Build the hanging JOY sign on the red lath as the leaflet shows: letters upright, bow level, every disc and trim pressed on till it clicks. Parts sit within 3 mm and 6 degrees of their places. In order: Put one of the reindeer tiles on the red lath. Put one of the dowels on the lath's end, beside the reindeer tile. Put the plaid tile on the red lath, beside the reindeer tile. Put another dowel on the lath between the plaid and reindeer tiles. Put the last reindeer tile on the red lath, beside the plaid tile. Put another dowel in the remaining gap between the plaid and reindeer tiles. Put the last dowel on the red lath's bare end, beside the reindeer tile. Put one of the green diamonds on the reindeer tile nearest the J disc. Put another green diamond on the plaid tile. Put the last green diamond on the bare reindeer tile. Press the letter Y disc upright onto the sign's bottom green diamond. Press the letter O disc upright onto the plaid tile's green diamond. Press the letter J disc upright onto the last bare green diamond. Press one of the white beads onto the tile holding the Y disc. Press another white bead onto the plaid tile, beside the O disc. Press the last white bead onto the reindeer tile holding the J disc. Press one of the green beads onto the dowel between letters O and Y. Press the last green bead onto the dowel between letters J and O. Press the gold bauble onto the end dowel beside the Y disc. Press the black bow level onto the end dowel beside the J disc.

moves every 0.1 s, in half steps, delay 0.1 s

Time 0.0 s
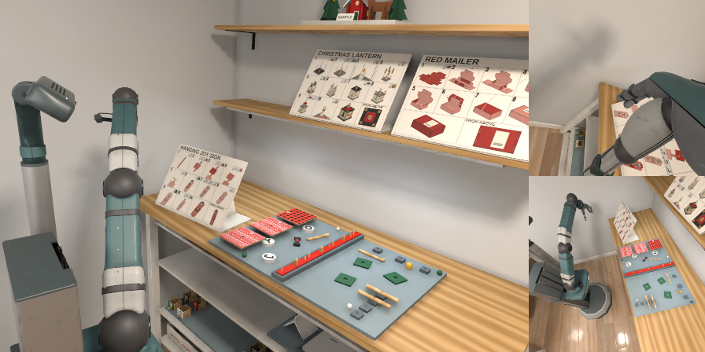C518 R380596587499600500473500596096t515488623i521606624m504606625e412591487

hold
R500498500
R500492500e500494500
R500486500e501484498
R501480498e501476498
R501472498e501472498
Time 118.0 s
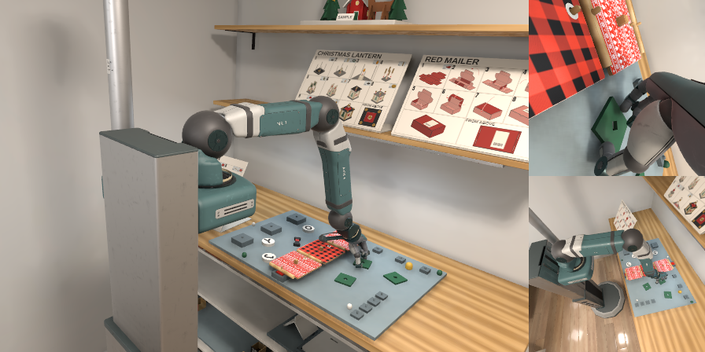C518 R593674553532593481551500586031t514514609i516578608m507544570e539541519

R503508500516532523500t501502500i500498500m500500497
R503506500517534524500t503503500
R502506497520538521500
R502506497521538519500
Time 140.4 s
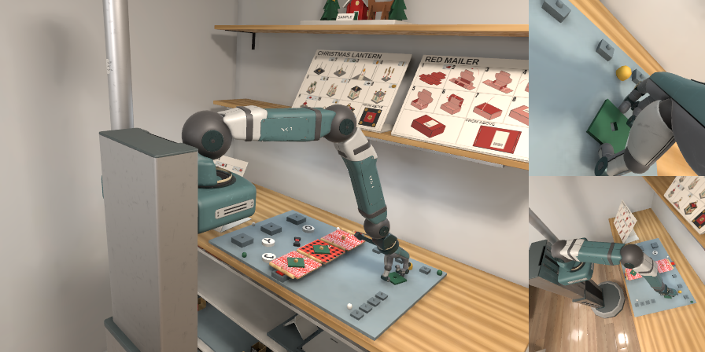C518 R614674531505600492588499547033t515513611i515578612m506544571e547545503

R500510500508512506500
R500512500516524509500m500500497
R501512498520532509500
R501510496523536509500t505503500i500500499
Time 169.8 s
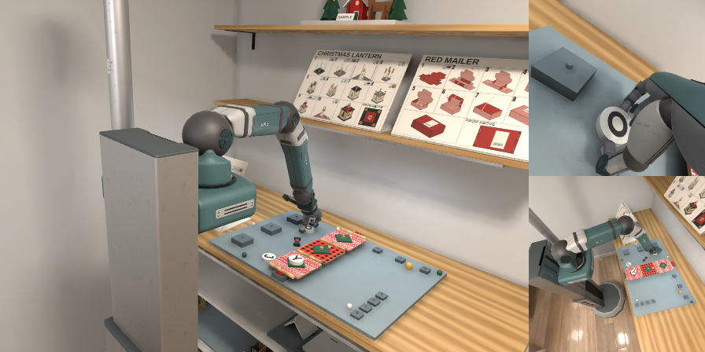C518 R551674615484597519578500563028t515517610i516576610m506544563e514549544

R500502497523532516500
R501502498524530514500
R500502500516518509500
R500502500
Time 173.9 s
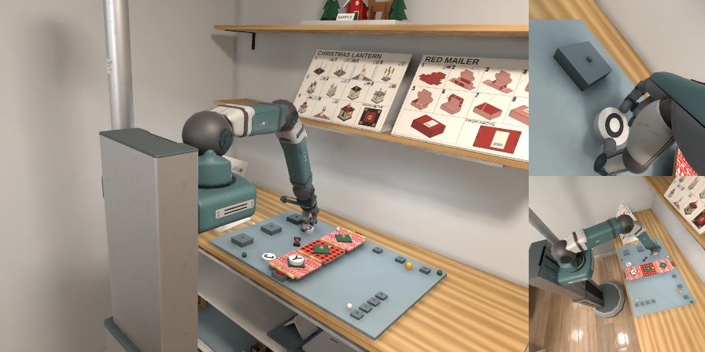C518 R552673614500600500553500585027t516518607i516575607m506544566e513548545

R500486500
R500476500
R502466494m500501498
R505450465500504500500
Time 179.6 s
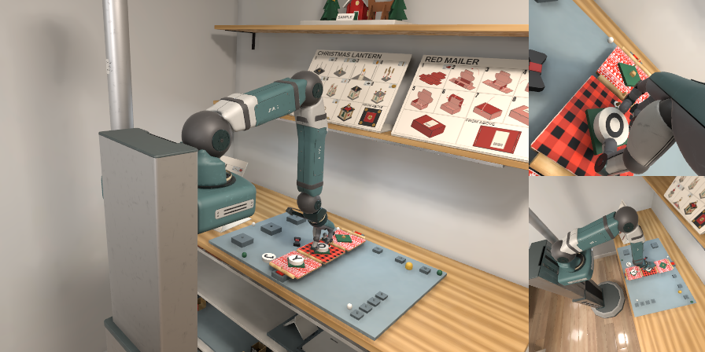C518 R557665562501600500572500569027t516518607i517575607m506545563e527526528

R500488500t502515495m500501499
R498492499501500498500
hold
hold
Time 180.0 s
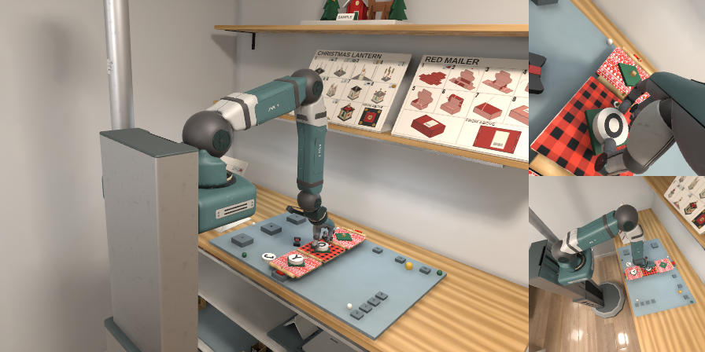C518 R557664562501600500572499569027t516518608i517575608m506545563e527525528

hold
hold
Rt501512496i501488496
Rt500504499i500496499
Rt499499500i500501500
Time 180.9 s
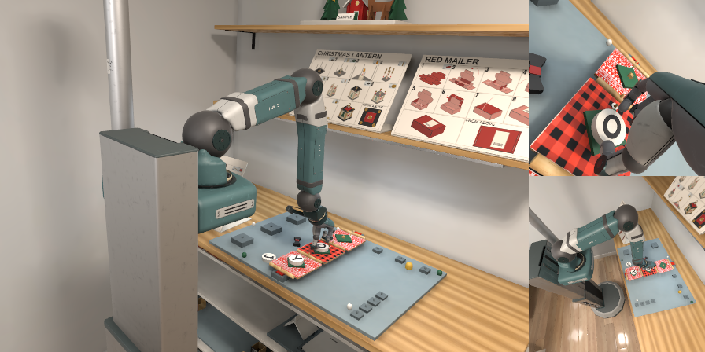C518 R557663562501600500572499569035t515513612i517581612m506545563e527524528

Rm500500506
Rt500500501m500500506
Rm500499505
Rm500499504
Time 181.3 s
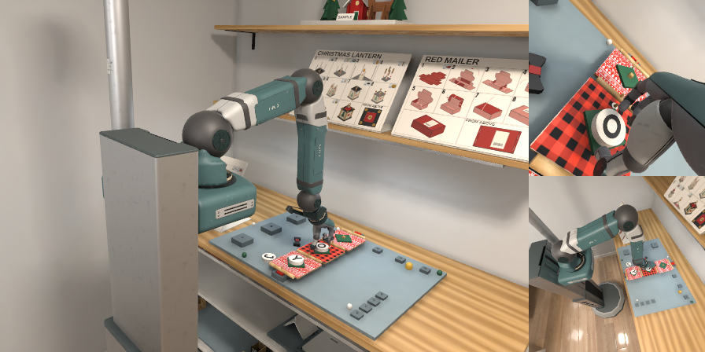C518 R557664561501600500572499569038t516510614i515583615m506544572e527524528

hold
hold
R500478500m500500501
R494458498
R458458487504504505500
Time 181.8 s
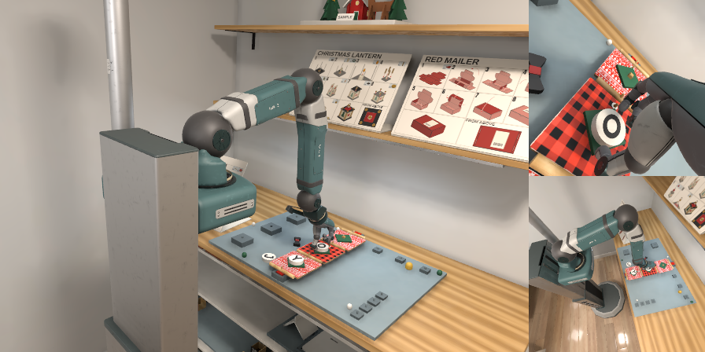C518 R557661562502600500572499569038t516511614i515583615m506544574e526520527

R418472474510510510500
R395486468514512512500
R390496469512510514500
R390506469512508514500
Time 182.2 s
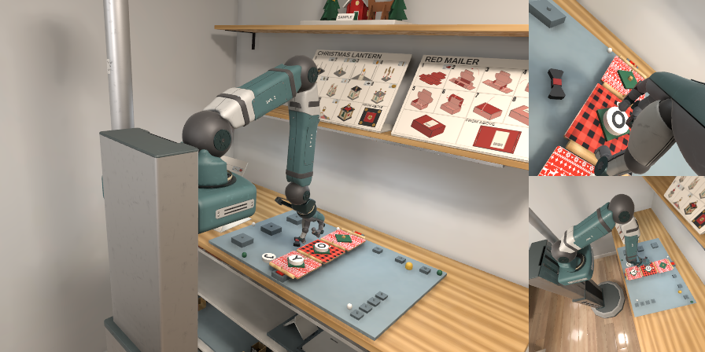C518 R540655557495600507576499565038t516511614i515583615m506544574e521516530

R391512470515508513500
R393526472515506513500
R403536474514504512500
R438528484
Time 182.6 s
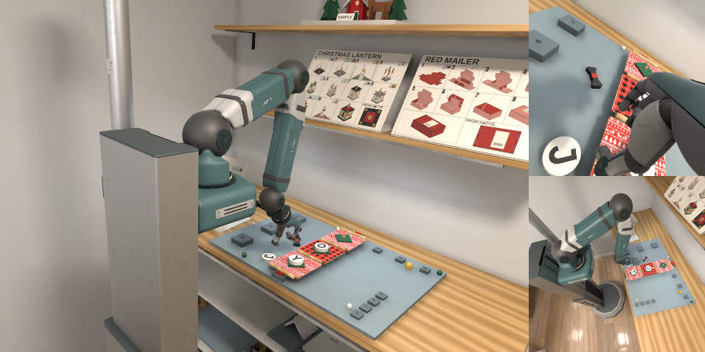C518 R518659551488598517580499560038t516511614i515583615m506544574e516524538

R476512496
hold
hold
hold
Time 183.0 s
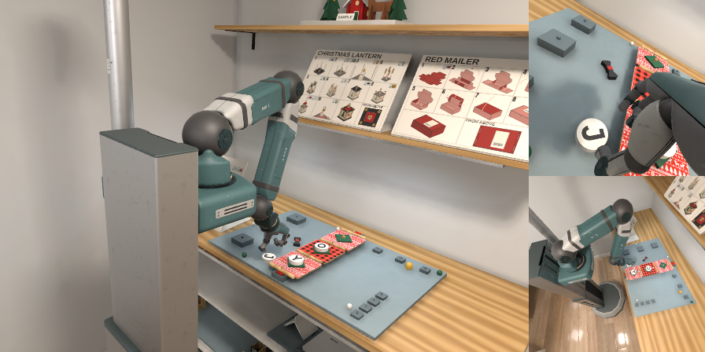C518 R513661549485597520580500560038t516511614i515583615m506544574e515527540

hold
R499500502
hold
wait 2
R490524510500496500500
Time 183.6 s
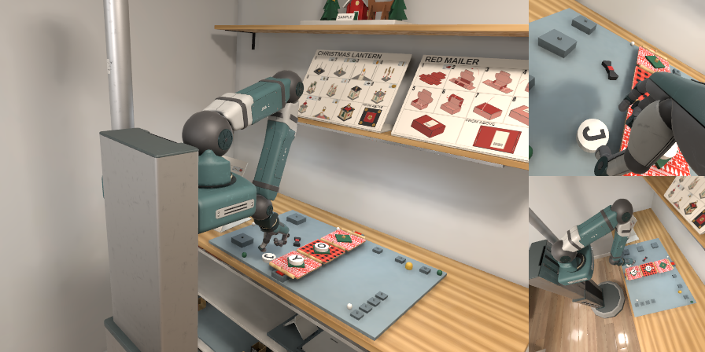C518 R513661550485597520580500560038t516511614i515583615m506544574e514527540

R483544520500492500500
R485544519
R494532508
R499528502
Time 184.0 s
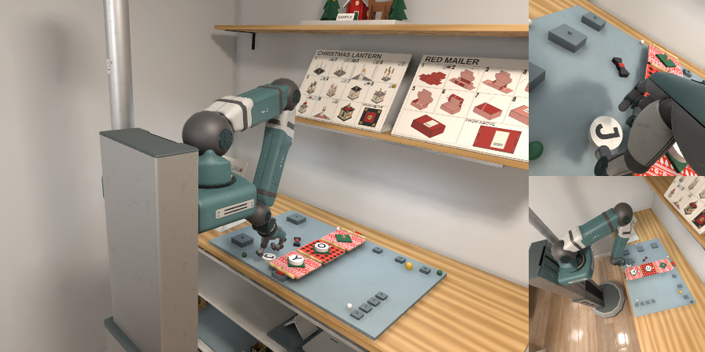C518 R510669553484597519577500563038t516511614i515583615m506544574e513535543

R501526498500500500500
R500516500
hold
hold
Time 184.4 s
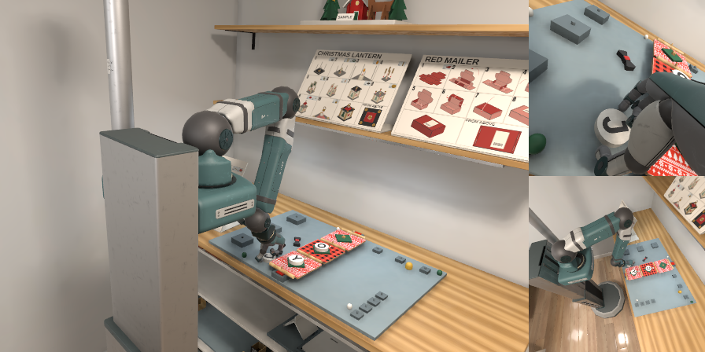C518 R510673553484597519577500563038t515511614i515583615m506544574e513539544

Rt500499500
Rt500503496i501494493
R502506501t501511493i501488493
R500508503t501511493i501489494
Rt501507497i500496499
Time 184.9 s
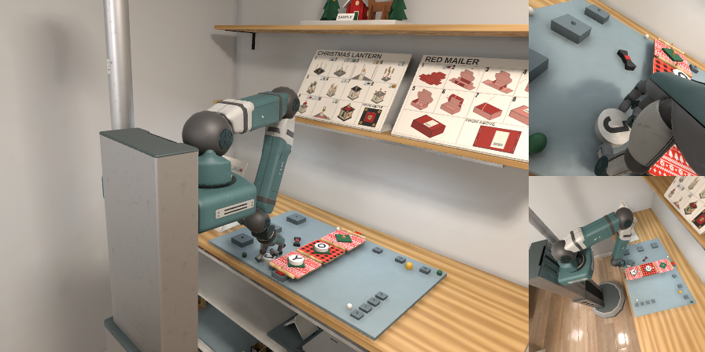C518 R510674553484597519577500563028t516517609i516576609m506544574e513540544

R500502500t499497503i500501500m500500499
Rt499499503i500498500m500500497
Rt499503502i500496499
Rm500500497
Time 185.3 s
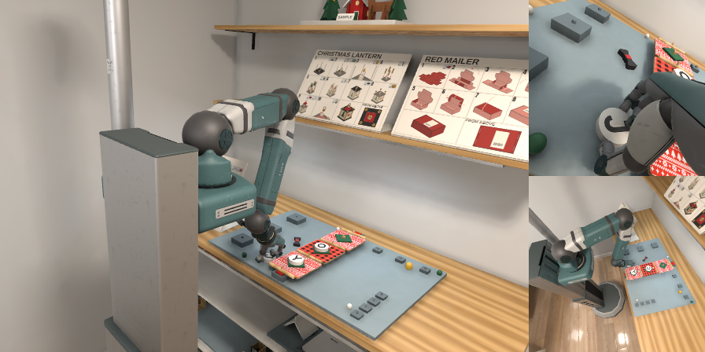C518 R511674553484597519577500563029t516516610i516576609m506544572e513540544

Rt500504499i501496498m500500497
Rt500506495i501495497m500500497
Rm500500497
Rm500500497
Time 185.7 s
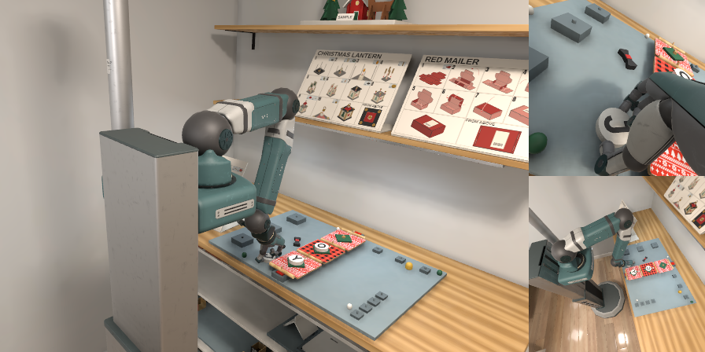C518 R510674553484597519577500563028t516517608i516575607m506544569e513540544

Rt501505499m500500497
Ri501494499m500500497
hold
R500496500m500501498
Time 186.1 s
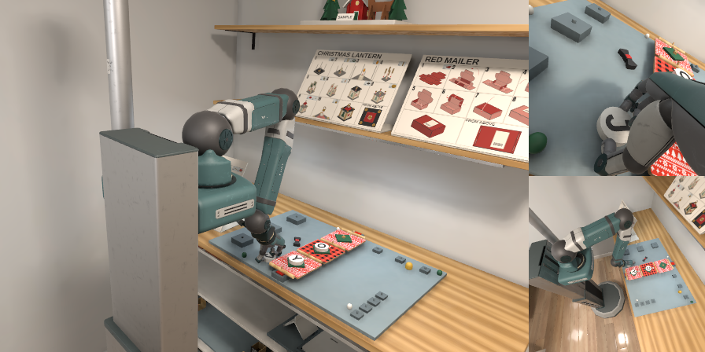C518 R510674553484597519577500563028t516517607i516576607m506544565e513540544

R500490500
R500482500
R500476500
R505474518500498500500
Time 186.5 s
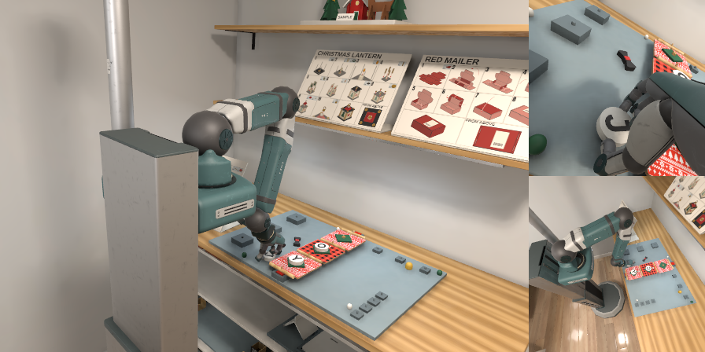C518 R511672553484597519577500563028t516517607i517575607m506545564e513536544

R512476550500496500500
R517490570500494500500
R516512567500494500500
R512524550
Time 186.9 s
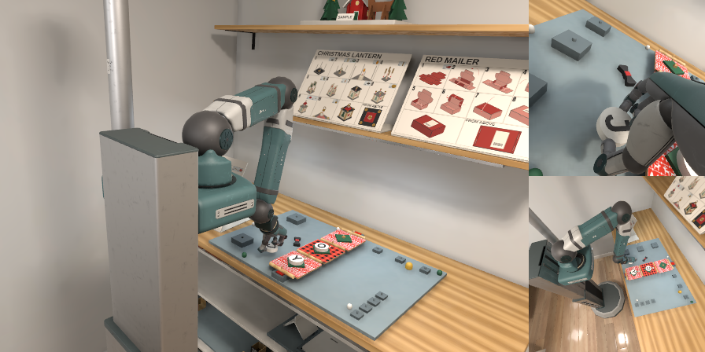C518 R513668563484597519575500566028t516517607i517575607m506545564e510532545

R506522523500498500500
R503516507
R500514500
R501512498
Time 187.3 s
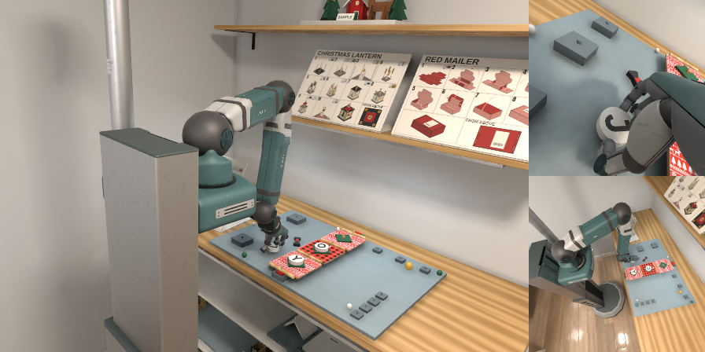C518 R514673568483597519574500567028t516517607i517575607m506545564e509536546

hold
hold
hold
R500500500496492495500
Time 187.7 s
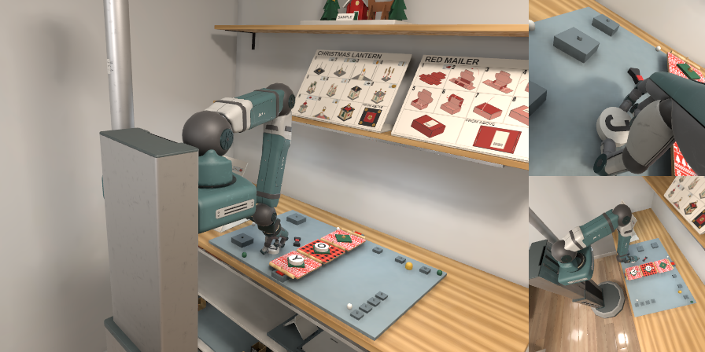C518 R514674567483597519574500567028t516517607i517575607m506545564e510537546

R499500502488478486500
R499500502482466480500
R499498502482462477500
R499498502483460479500
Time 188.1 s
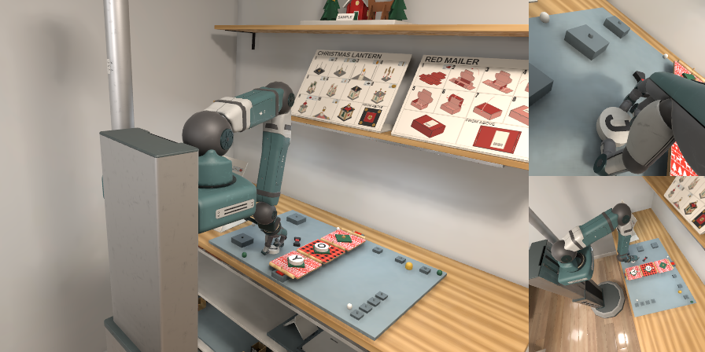C518 R514674567491599508562499579028t516517607i517575607m506545564e508534546

R498500503484460477500
R499500502487460476500
R499500502490462476500
R497498500491462474500
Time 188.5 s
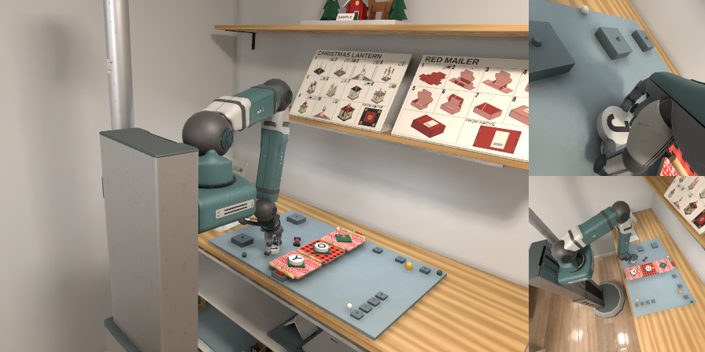C518 R515674567508600497537500593028t516517607i517575607m506545564e507533547

R497500500492462473500
R497500500496462471500
R498500499497462469500
R498500499497464469500
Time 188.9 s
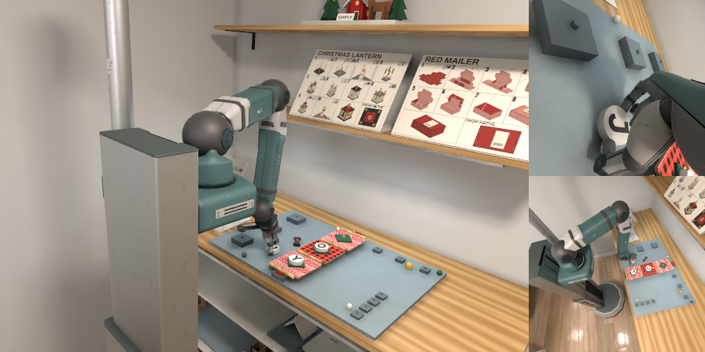C518 R515674567528596498510499599028t516517607i517575607m506545564e505535548

R498502499500466468500
R498502499504468466500
R497502498505468465500
R497500498506470463500
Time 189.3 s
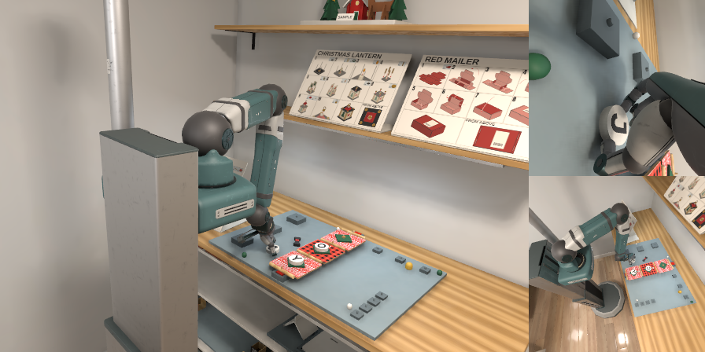C518 R516674568550586508486499599028t516517607i517575607m506545564e504540549

R498502499509472462500
R498502499509480470500
R501500498504490483500
hold
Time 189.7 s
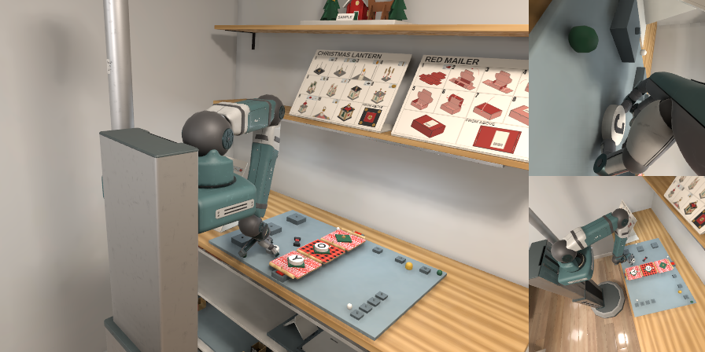C518 R516673568565572522469500595028t516517607i517575607m506545564e503547551

R500500500501500498500
hold
hold
R500496500t499502500i500497499
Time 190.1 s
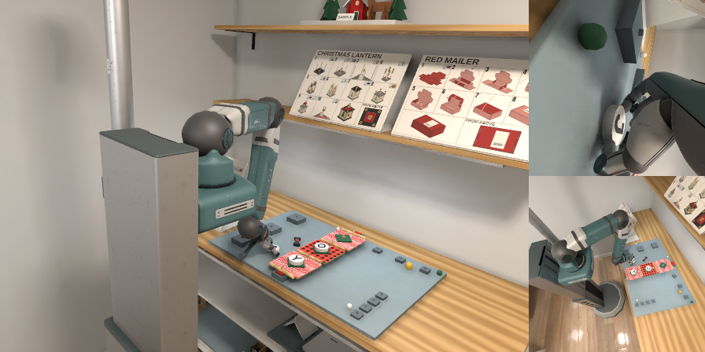C518 R516673568566571523468499595028t516517607i517575607m506545564e503548551

R500492500t501500500i500499500
Rt500498500i500502500
Rt499495502i499504502
Rt498492508i499508508m500499503
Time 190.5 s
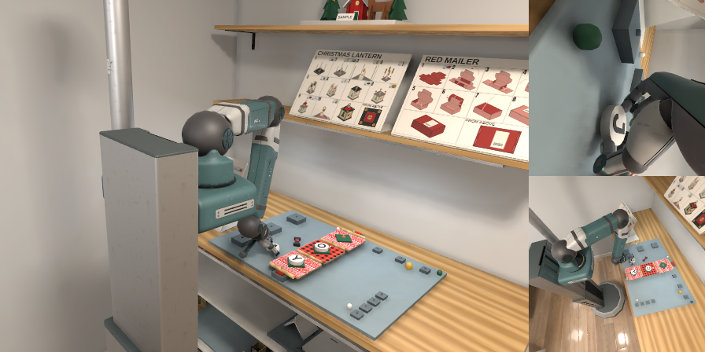C518 R516672568566571523468499595030t517515608i516577608m506545564e502547550

R500500500500500500500t498495506m500499506
Rt500498503i500503504m500499507
Rm500500506
Rt500501500m500500505
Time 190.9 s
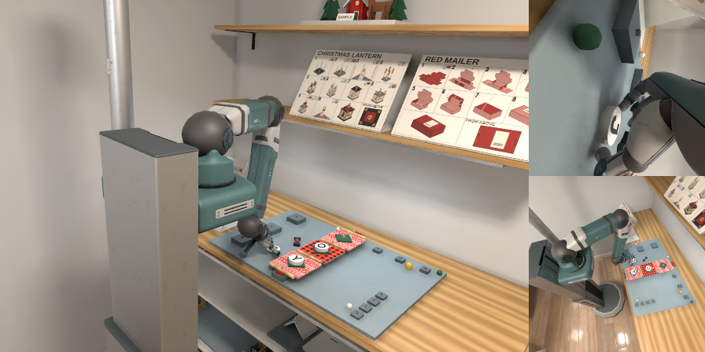C518 R516672568566571523468499595039t515510614i515584615m506543570e502547551

hold
R501498498
hold
hold
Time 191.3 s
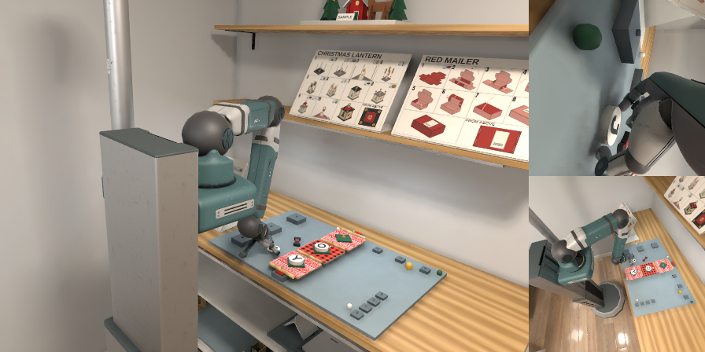C518 R516672568566571523468499595038t515511614i515584615m506543574e503546550

hold
R500496500495514521500
R500492500489528541500
R503492500490538549500
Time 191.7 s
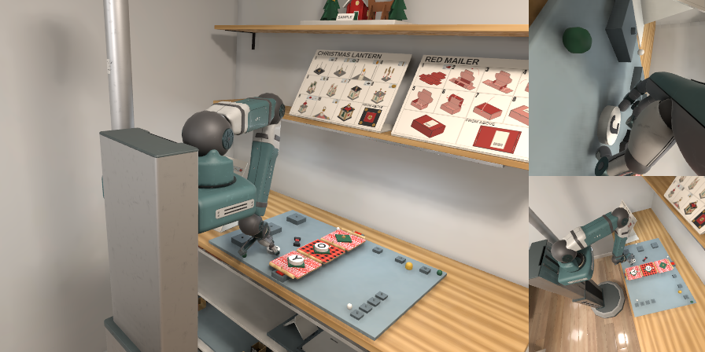C518 R516672568558581514477499597038t515511614i515584615m506543574e503541550

R504496501493542549500
R504498501497544547500
R503498502499546543500
R504500501504548539500
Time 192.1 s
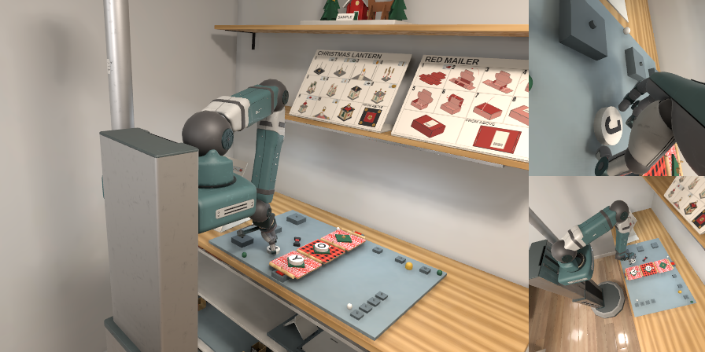C518 R515672567530595498509499600038t515511614i515584615m506543574e505533547

R507500500508550537500
R506500499511552537500
R504500498512552535500
R502500497516552533500
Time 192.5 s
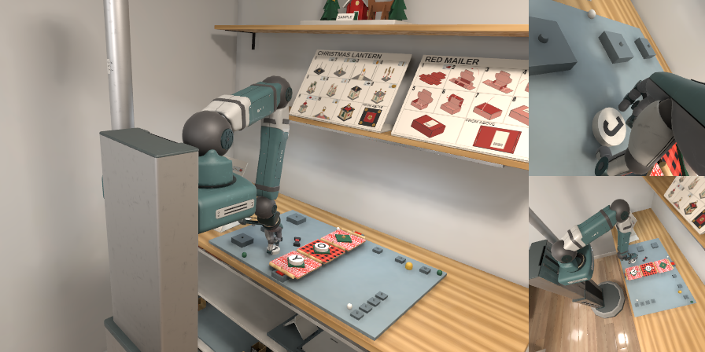C518 R515672567503600499544500590038t515511614i515584615m506543574e507531546

R503502495517548529500
R502502497512530518500
R501502498505512506500
hold
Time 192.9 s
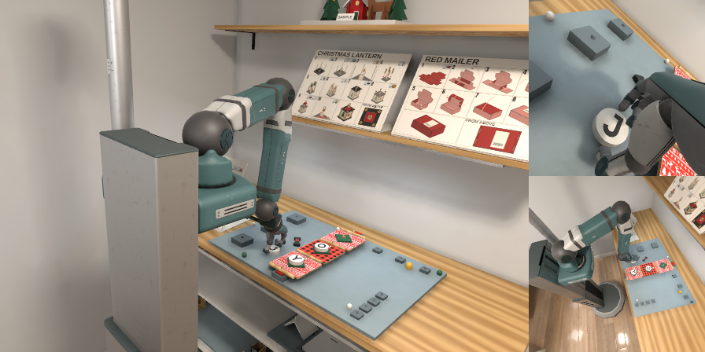C518 R515672567490599508564500577038t515511614i515584615m506543574e509533545

hold
R500502500t501503495i501494492
R499506502t502512492i502488493
Ri501489494
Rt501509497i500495499
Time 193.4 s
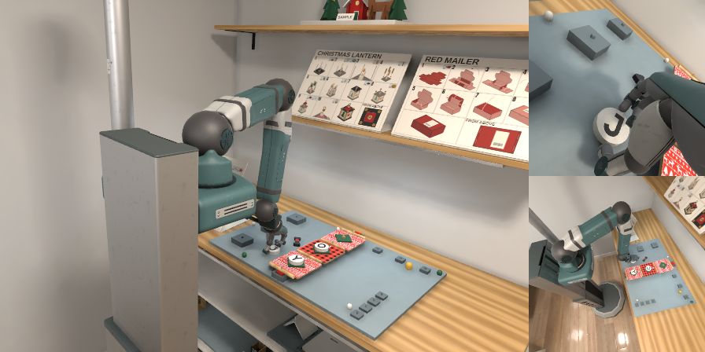C518 R515673567490599508564500577027t516517609i517575608m506543574e509534545

Rt499499500i499500499
Rt499500500i500498498m500500498
Rm500500497
R500502500498498499500t500504498i501495499m500500497
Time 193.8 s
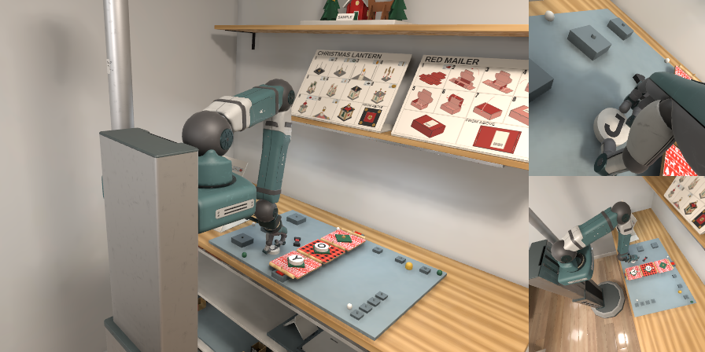C518 R515673567490599508564500577027t516517608i516575607m506544573e509534545

R500502500496488492500m500500497
R499502502490476486500m500500497
R499500502488470482500t500505499i501494499m500500497
R498500503488470482500m500500497
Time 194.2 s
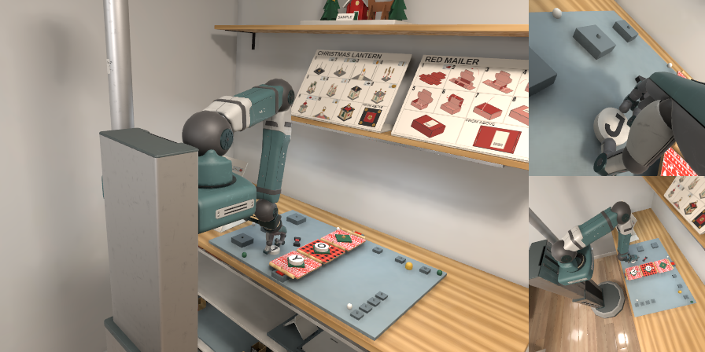C518 R515673567496600503555500584027t516518607i516575607m506544569e508533546

R499500502494480488500t500506499i501493499m500500497
hold
Ri501493498m500500497
hold
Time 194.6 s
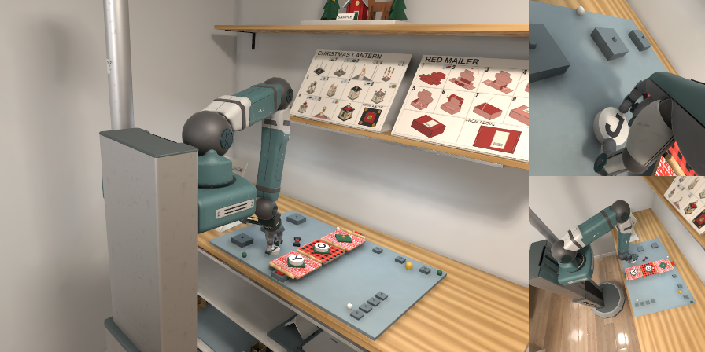C518 R515673567503600499545499589027t516518607i517575608m506544566e508532546

R500500500
R500494500m500501499
R500484500
R500474500
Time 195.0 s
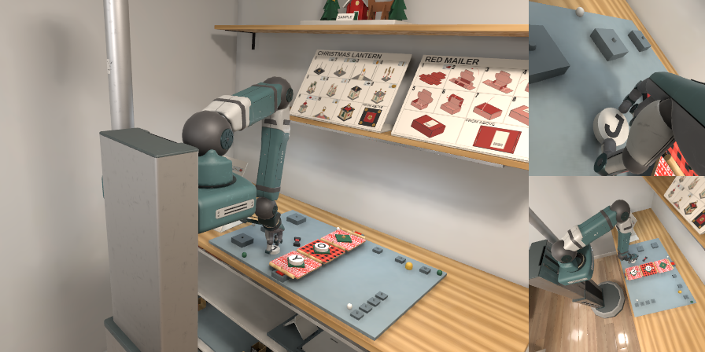C518 R515672567503600499545500589027t516518607i517575607m506544563e507531546

R506464502
R539452510500508500500
R577444522500516500500
R604454529499520502500
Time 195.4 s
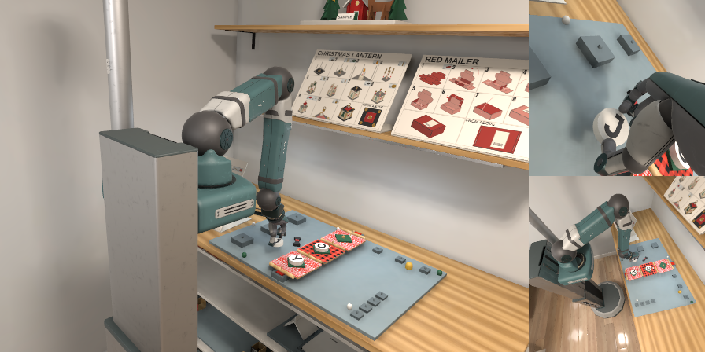C518 R523662569502600499550499587027t516518607i517575607m506545563e510522541

R615468531499520502500
R619480532502520501500
R621486533503518500500
R622492531500518500500
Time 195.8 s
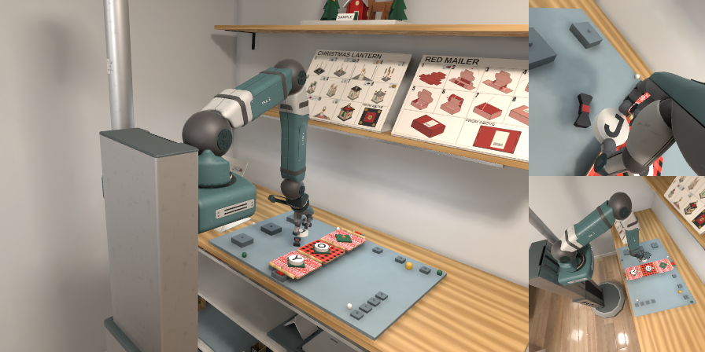C518 R546658576501600499561500579027t516517608i517575607m506545563e517520535

R625496531500516500500
R622498531503516500500
R619504529503514500500
R600516524501512498500
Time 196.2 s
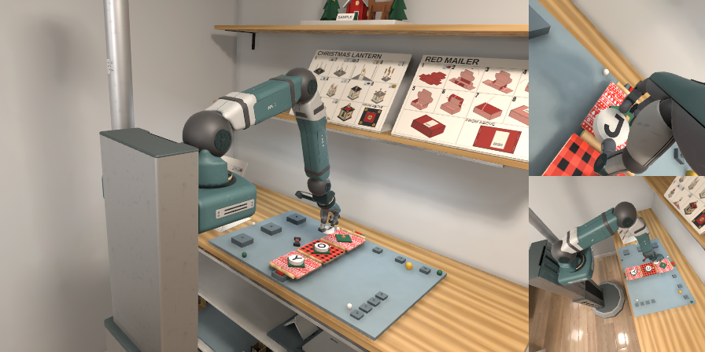C518 R571657583500600500570500572027t516517608i517575607m506545563e525527531

R575526518501508498500
R542520510
hold
hold
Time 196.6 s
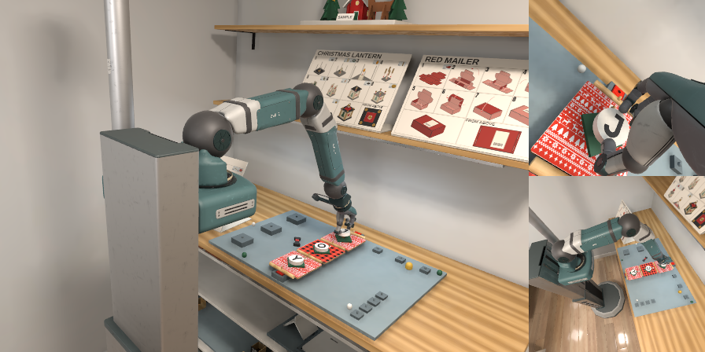C518 R581661586500600500572500569027t516517608i517575607m506545563e528534530

hold
R502504501500502500500
R502506501499502502500
R502508501
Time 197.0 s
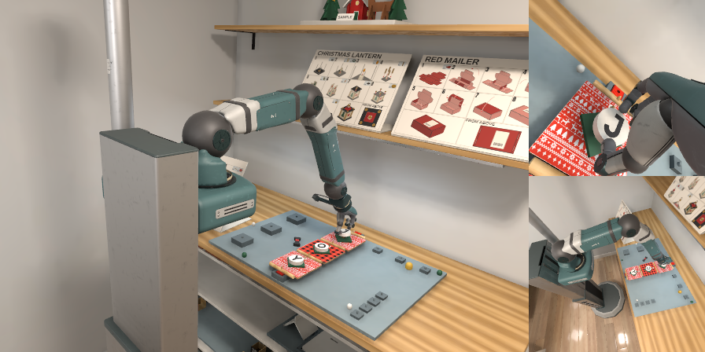C518 R582662586500600500573500569027t516517608i517575607m506545563e529535530

R500506500
R500508500500500500500
R500510500
R500510500
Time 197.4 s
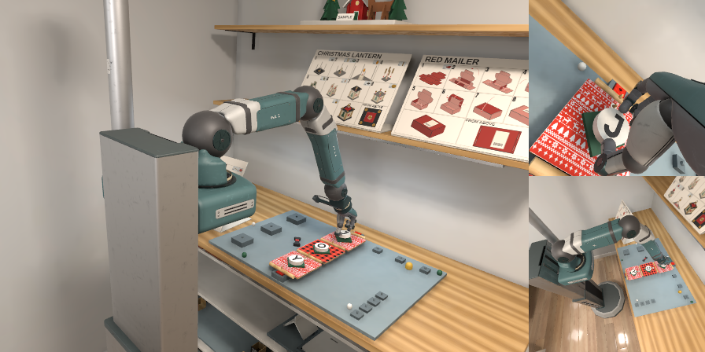C518 R582663586500600500573500569027t516517608i517575607m506545563e529537531

R500510500
hold
hold
hold
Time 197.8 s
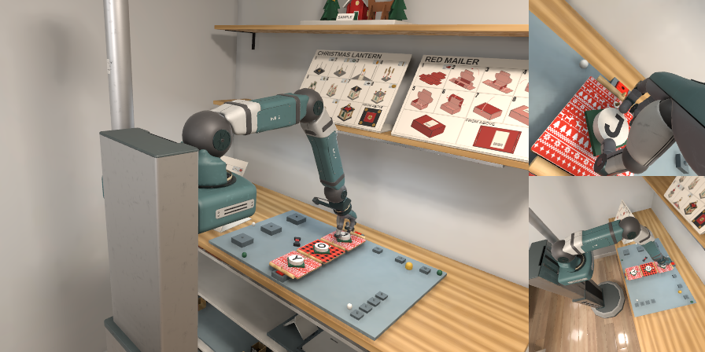C518 R582665586500600500573500569027t516517608i517575607m506545563e529538531

Rt500510497i501489496
Rt501515496i502485494
hold
hold
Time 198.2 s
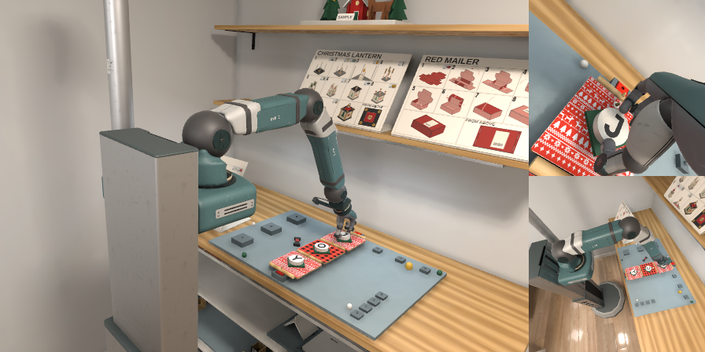C518 R582665586500600500573500569027t517517608i516574607m506545563e529538531

R500500500497494498500t500516495
R500502500493490495500
R500506500
R500510500
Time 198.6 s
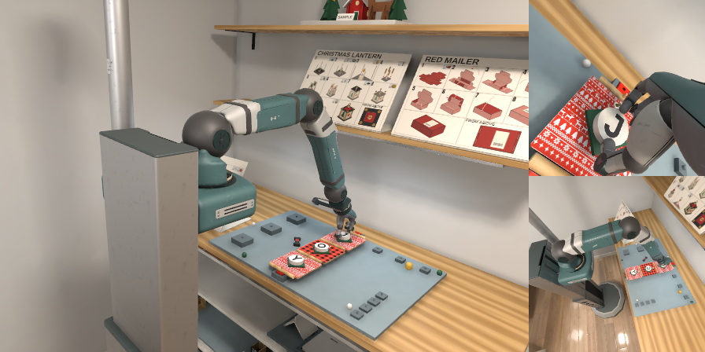C518 R582665586502600498570501572027t516518608i516575607m506545563e529538531

R498514499
R498518499500500500500
R498522499
R500526500
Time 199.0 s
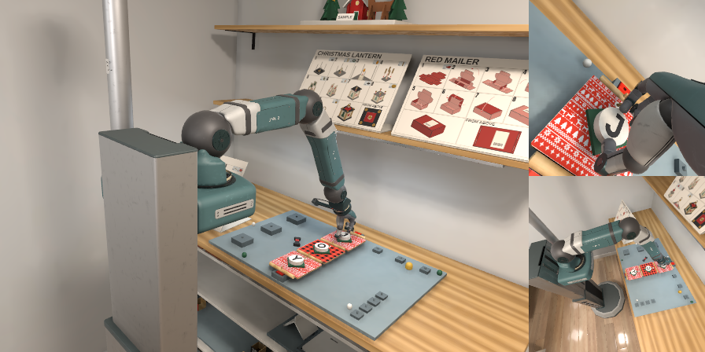C518 R582665586502600498570500572027t516518607i516575607m506545563e529539531

hold
R500524500
hold
hold
R500514500
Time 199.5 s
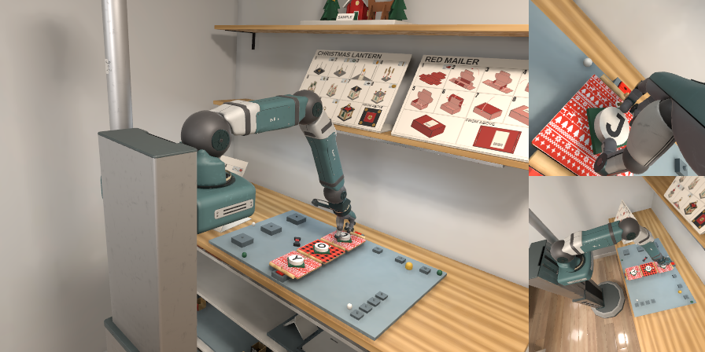C518 R582665586502600498570500572027t516518606i516575606m506545563e529539531

R500506500
R500496500
R500490500
R500488500
